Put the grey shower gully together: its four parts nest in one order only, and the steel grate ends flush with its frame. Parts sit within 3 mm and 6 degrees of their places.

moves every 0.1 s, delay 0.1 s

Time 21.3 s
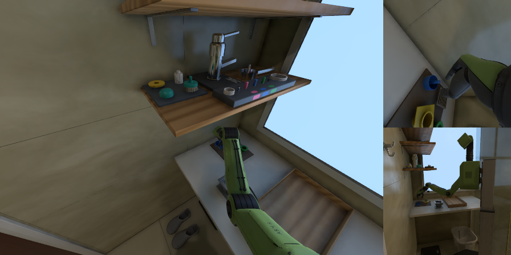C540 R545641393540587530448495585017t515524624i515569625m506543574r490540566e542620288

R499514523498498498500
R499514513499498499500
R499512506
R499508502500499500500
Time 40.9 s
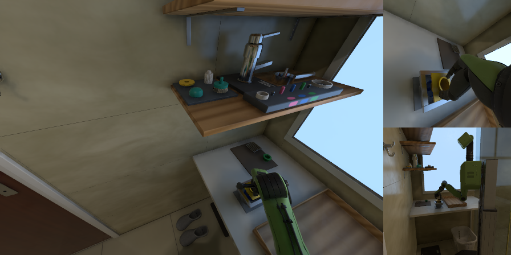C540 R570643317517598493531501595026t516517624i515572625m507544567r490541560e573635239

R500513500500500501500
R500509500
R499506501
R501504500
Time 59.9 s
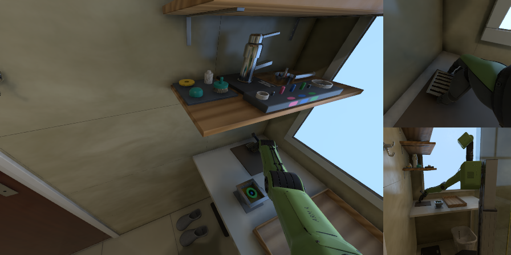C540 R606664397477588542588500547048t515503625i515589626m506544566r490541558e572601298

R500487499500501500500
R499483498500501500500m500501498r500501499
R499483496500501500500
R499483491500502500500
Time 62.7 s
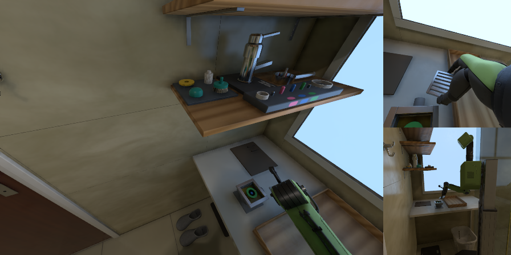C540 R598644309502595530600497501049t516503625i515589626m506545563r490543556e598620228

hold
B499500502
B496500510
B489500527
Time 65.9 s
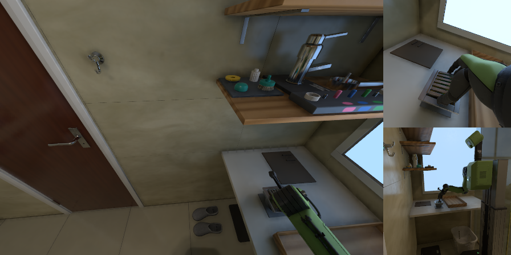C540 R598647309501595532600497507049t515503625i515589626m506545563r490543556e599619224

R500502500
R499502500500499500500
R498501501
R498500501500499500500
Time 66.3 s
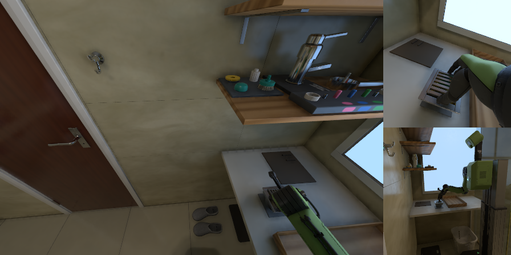C540 R598648310500595532600498507049t516503625i515589626m506545563r490543556e599619224

R499500501
hold
R500501500500500500500
hold
hold
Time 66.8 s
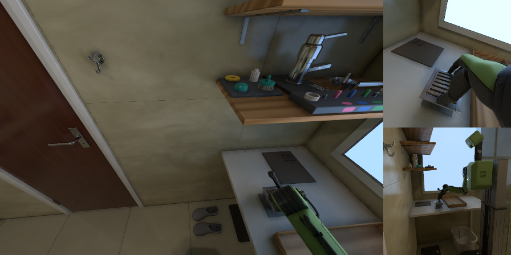C540 R598648310499595532600498508048t516504625i515589626m506545563r490543556e598620225

hold
hold
hold
Rt499513500
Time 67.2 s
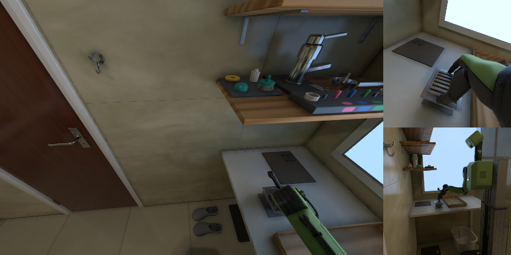C540 R597649310499595532600499508048t516504625i515589626m506545563r490543556e598620225

hold
hold
hold
R503500499498500499500
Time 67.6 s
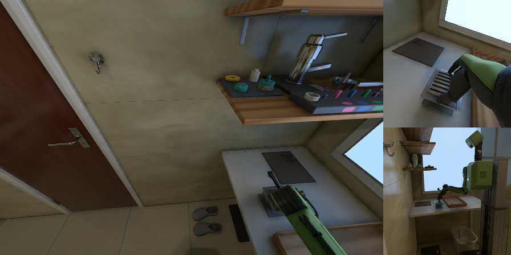C540 R597649310499595532600499508049t516504625i515589626m506545563r490543556e598620225

R503498499497500499500
R503498500497500499500
R503497500497500499500
R502497499497500499500
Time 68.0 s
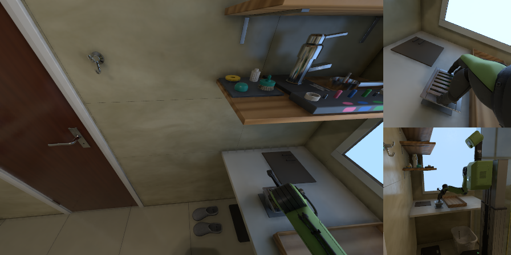C540 R598648310500596528600498508049t516504625i515589626m506545563r490543556e597621226

R501497499498499499500
R500497499497499499500
R500497500497499499500
R500498501497499499500
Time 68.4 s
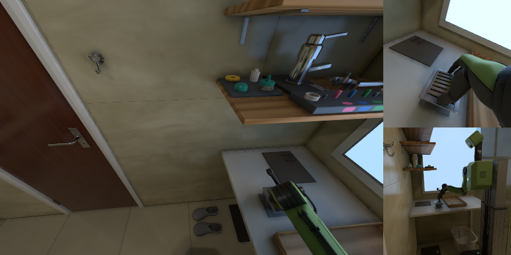C540 R598648310501597525600497509049t515504625i515589626m506545563r490543556e597621228

R500498500
R499497500498500499500
R499496500497500499500
hold
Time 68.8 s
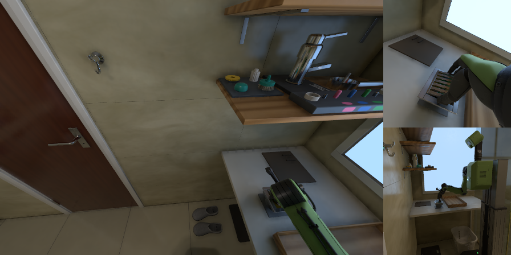C540 R598647310501598521599497510049t515504625i515589626m506545563r490543556e596622229

hold
R500500500500500500500
hold
hold
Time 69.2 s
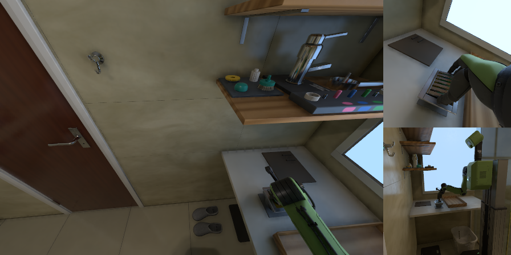C540 R598647310501598520599497510049t515504625i515589626m506545563r490543556e596622230

R499499500
hold
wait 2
R499500500
R498501500
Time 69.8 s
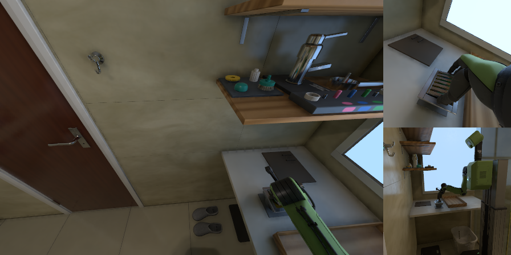C540 R598647310501598520599497510049t515504625i515589626m506545563r490543556e596622230

R498501499501500501500
R499500499502500500500
R499500499503500500500
R500501499505500500500
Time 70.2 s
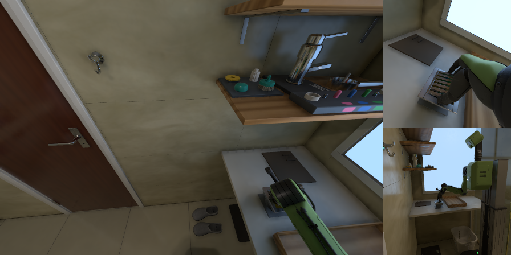C540 R598647310501598521599497510049t515504625i515589626m506545563r490543556e596622229

R500502500505500500500
R500500500503500500500
hold
R499499500501500500500
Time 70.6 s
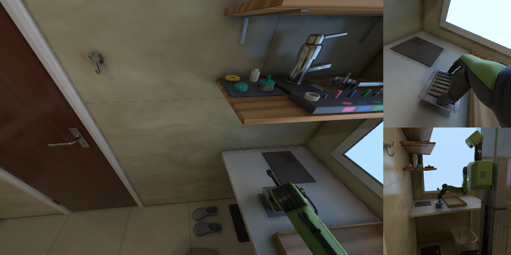C540 R598648310501596527599497510049t515504625i515589626m506545563r490543556e597620227

hold
hold
R499500500t500510500i501490500
Rt500503500i500497500
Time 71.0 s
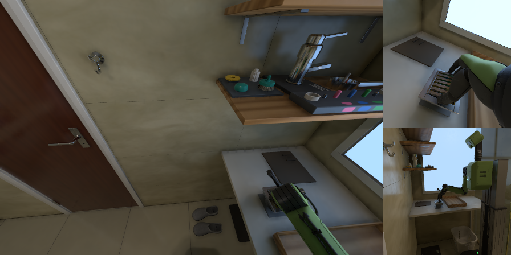C540 R598648310500596527599497510049t515504625i515589626m506545563r490543556e598620226

Rt500499500i500501500
Rt500498500i500502500
Rt500497500i500503500
Rt500497500i500503500m500499503r500499502
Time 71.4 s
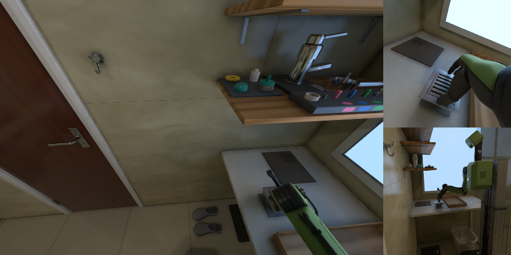C540 R598648310500596528599497510051t515502624i515591626m506545563r490543556e598620226

Rt500497500i500503500m500499507r500499505
Rm500499508r500499506
Ri500502500m500499507r500499506
Rm500500505r500499505
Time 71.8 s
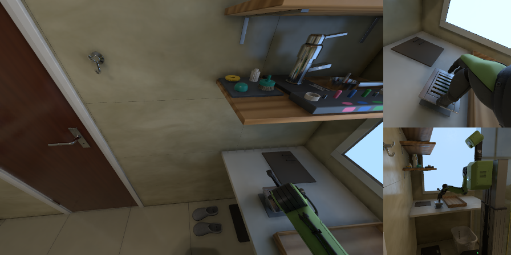C540 R598648310500596527599497510056t515498624i514594626m506543570r490542561e598620226

Rr500499504
hold
Rm500500501
R500499500t500495500i500505500
R500493500500503500500t501489498i501510498
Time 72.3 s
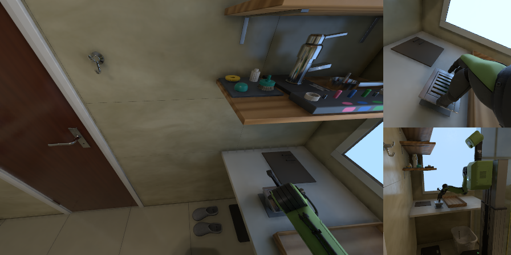C540 R598648310500596527599497510056t515498624i514595626m506543574r490540566e598620226

R500486500501507500500
R501483502504509501500
R502482503507510501500t500498500
R504480504511510500500
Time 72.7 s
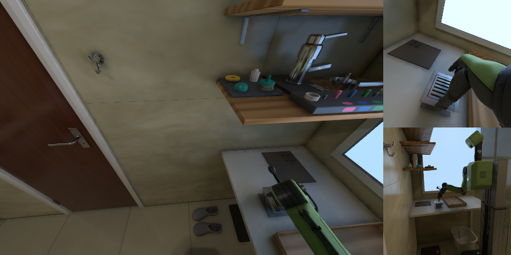C540 R598644310502596529600497503069t515489623i515602625m506543574r490540566e598621229

R505478505514509500500
R505477506516508500500
R505478506516506500500
R505482506512504499500
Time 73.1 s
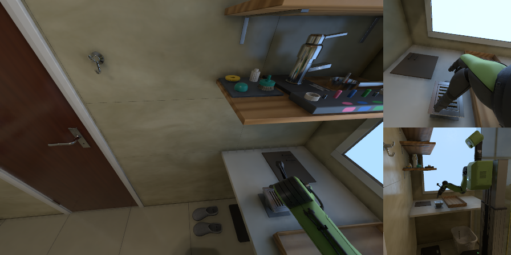C540 R600634313507588547599499488070t515488623i515602625m506543574r490540566e601617231

R505487506508503499500
R503493504
R501498502502500500500
R500500500501500500500
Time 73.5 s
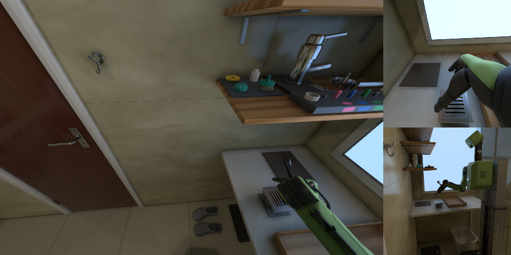C540 R602628316510581557599500483070t515488623i515602625m506543574r490540566e605613231

hold
hold
hold
hold
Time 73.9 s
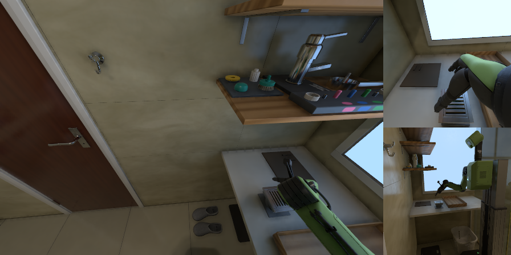C540 R602628316510581558599500483070t515488623i515602625m506543574r490540566e605613230

hold
hold
hold
hold
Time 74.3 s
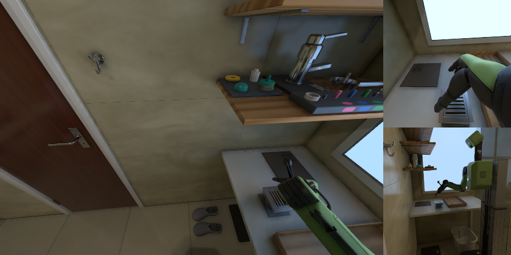C540 R602628316510581558599500483070t515488623i515602625m506543574r490540566e605613230

hold
hold
hold
hold
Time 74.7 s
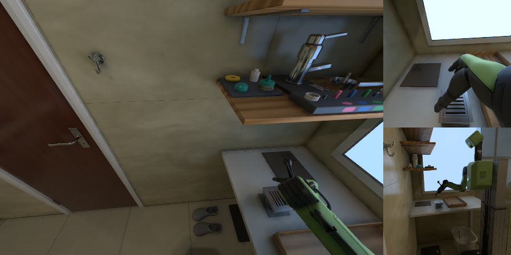C540 R602628316510581558599500483070t515488623i515602625m506543574r490540566e605613230

done
